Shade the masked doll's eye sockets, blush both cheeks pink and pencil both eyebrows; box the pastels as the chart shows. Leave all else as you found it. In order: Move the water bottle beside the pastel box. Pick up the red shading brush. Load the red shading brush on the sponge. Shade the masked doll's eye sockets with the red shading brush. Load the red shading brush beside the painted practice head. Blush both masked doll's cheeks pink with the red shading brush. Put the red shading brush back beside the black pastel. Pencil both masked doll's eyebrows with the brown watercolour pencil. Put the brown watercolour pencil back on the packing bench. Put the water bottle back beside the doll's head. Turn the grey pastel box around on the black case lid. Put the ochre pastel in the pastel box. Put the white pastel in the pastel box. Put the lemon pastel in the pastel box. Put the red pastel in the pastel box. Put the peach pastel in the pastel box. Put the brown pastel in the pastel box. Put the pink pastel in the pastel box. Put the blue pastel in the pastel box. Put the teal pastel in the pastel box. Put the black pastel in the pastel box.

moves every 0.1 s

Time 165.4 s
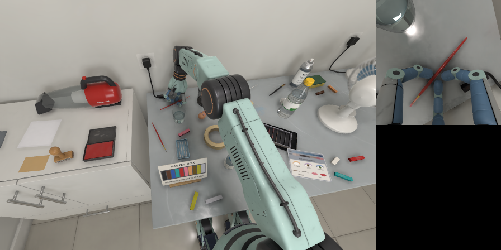C556 R483656394481597486433498575020t500478633i513510632m486508631e523574324 E490556

Rm492505501
Rm493504502
Rt500501500
Rm496503503
hold
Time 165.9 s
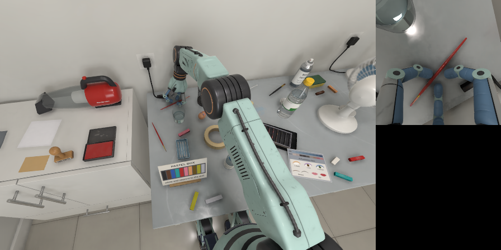C556 R483656394481597486433498575026t500479633i518511633m481511631e523574324 E490556

Rm496502504
Rm497502504
hold
E491497
E471491
Rm497502504 E443482
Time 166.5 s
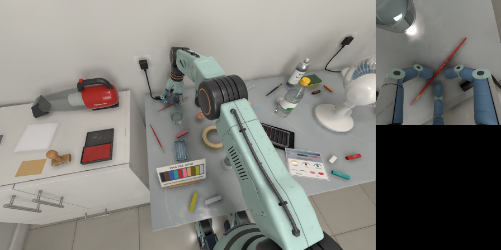C556 R477656394482597486431498572026t500479633i518511633m481511632e519574324 E488555

Rm497501504 E413473
E385464
E362456
E345451
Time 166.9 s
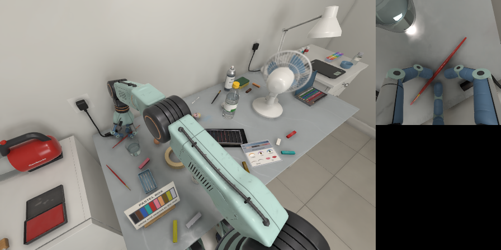C548 R411658367490597479407498536025t500479633i518511633m482510633e479577322 E463547

E337448
E334448
E337449
E349453
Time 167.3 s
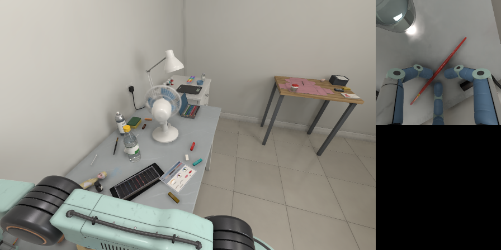C535 R343663274505597478406498467025t500479633i518511633m482510633e424581284 E422535

Rm497501502 E367458
E392466
E420475
E452485
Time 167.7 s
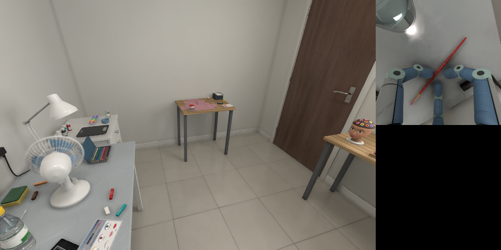C526 R341666191516597483434498425025t500479633i518511633m482510633e406585239 E393525

hold
hold
hold
Rm498501502
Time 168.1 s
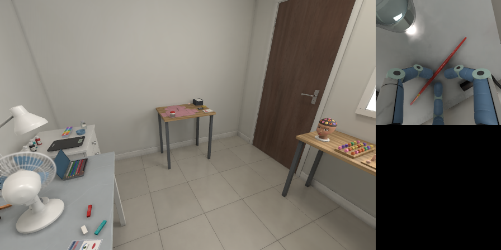C524 R344667178517597484441498420025t500479633i518511633m482510633e406586231 E388524

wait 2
E501500
E511504
E532510
E560519
E590528
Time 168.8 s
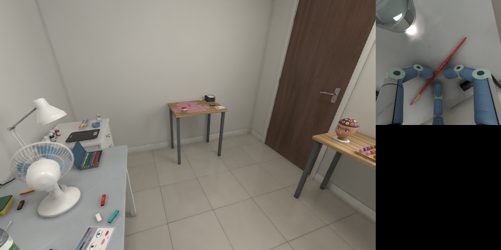C526 R340666196515597483432498427025t500479633i518511633m482510633e407585242 E394526

E617537
E639544
E656549
E664551
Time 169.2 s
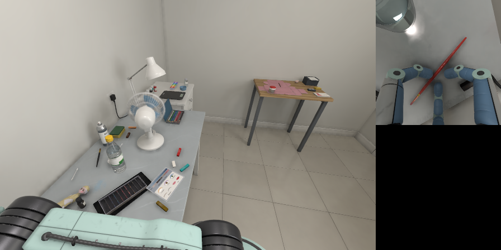C536 R347662286504597477404498473025t500479633i518511633m482510633e428581289 E426536

Rm498501501 E666552
E661550
E648547
Rm498501502 E629541
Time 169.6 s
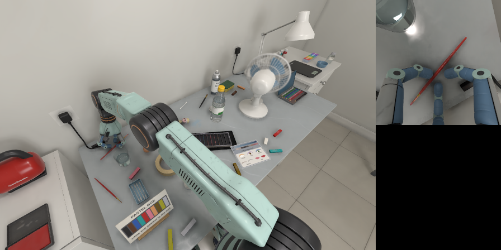C548 R410658366490597479406498535025t500479633i518511633m482510632e478577322 E462547

E604533
E575523
E544513
hold
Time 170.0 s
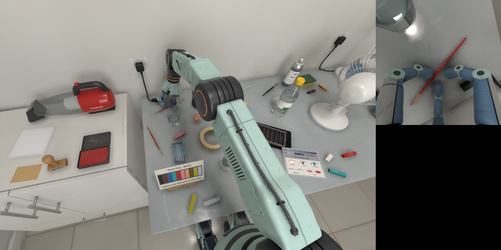C556 R479656394482597486432498573025t500479633i518511633m482511632e521574324 E488555

hold
hold
hold
hold
hold
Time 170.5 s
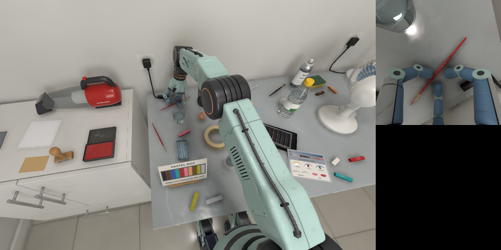C556 R483655395481597486433498575025t500479633i518511633m482511632e523574324 E490556

R500490500t500494500i505503500m493504503
R501476500500500500500t500487503i516509508m479512510
R503459499t500481511i521512513m477513512
R506450496t500466513i531517512m471517510
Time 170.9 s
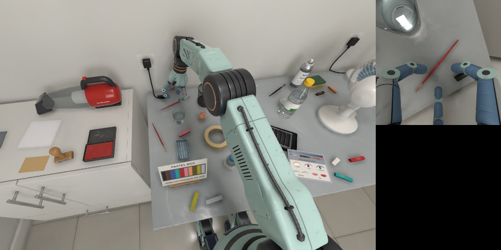C556 R484646394481597487433497575057t500467638i531518640m465520642e524569322 E490556

R513446493500501499500t500465509i529516506m474515505
R521449489t500474503i521512502
R534462482501502498500
R546477475502503497500t500495499m497502499
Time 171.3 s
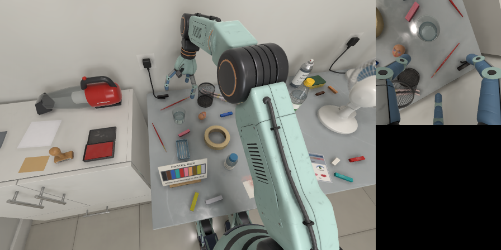C556 R496624388483598489436498576123t500431647i560535647m440535647e529549315 E490556

R552487471501504496500
R554491471501504496500
R553493472501503496500t500499500i501500499
R553492471501503496500
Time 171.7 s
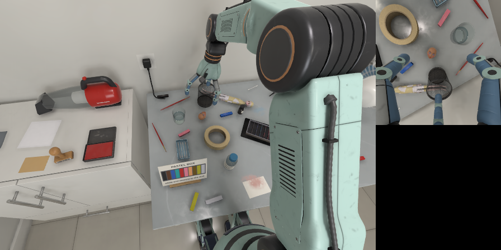C556 R520620375487599492440499580125t500429646i561535647m439536646e540529302 E490556

R553491471502503497500
R552489472502503497500
R553487472501504496500
R552486472501504496500
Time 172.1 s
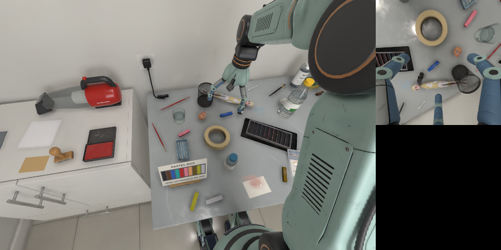C556 R542615363491600496444498583126t500429646i562535646m439536646e548518288 E490556

R553484472502503496500
R552482472502503496500
R552480473501504497500
R551479474501503497500
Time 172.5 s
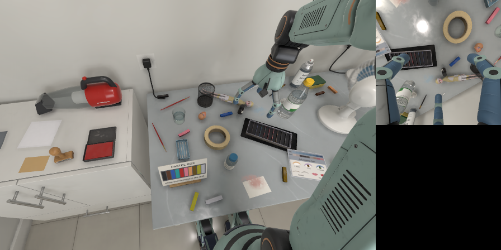C556 R562608352495600500448498585126t500429647i562535646m439536646e552510275 E490556

R551477474501503497500
R549475474501503497500
R549474475502504496500
R550474475502504496500
